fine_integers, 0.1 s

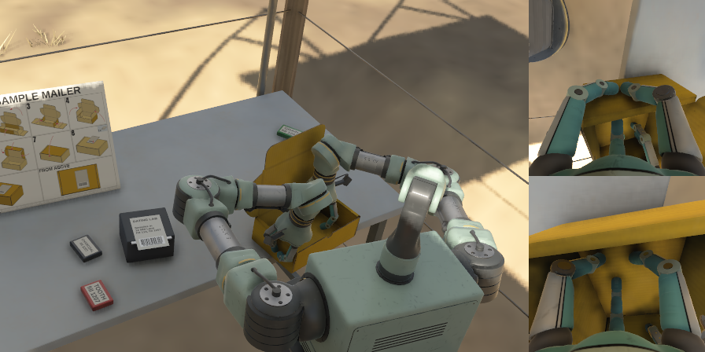R 563 -148 18, 0 1 -100, -96 30 0, 42, tips 0 -27 147, 26 13 147, -27 15 147. L 452 -4 40, 24 9 -97, 60 77 22, 10, tips 0 15 143, 9 -1 141, -13 -7 143. Base. Camera -679 630 1291, 71 -35 -62, -35 -93 12
56310,-14781,1802,-18579,25190,149,4164,0,-2702,14664,2568,1341,14672,-2666,1474,14739,45247,-413,4023,9664,27650,2496,985,0,1470,14286,900,-79,14124,-1332,-697,14286,0,0,0

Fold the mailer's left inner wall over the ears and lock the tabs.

55849,-15218,-845,-18588,25291,-36,4459,0,-2675,14690,3068,2641,15172,-1768,1376,14736,45300,-583,4598,9681,27643,2509,0,0,370,13786,-700,321,13324,668,303,13086,-12,2,-2
